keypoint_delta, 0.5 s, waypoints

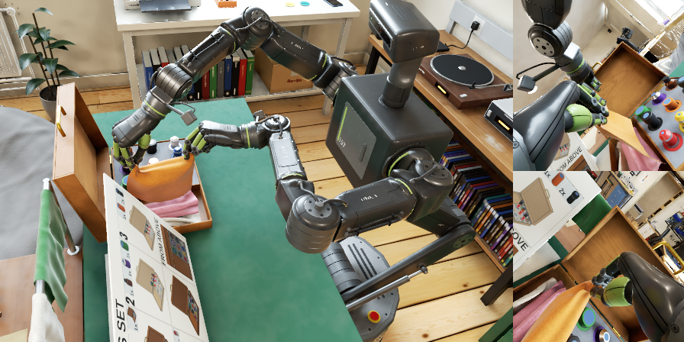R -242 693 723, -13 99 -6, -78 -14 -61, 0, tips 16 42 125, 24 50 126, 6 49 126, -10 43 56, -22 41 51. L -111 690 767, -67 71 -21, 73 68 -5, 0, tips 16 -43 126, 25 -51 126, 7 -50 127, -10 -43 56, -22 -42 51. Base. Camera 1635, 5 69 72, 100 -8 0

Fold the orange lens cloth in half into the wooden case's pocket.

R501529491508499490507500491t501516494i497492496m499493496r500500500l501499501 L501522483510508499508510499t501481493i497510496m499510494r500500500l500500500 B500500500
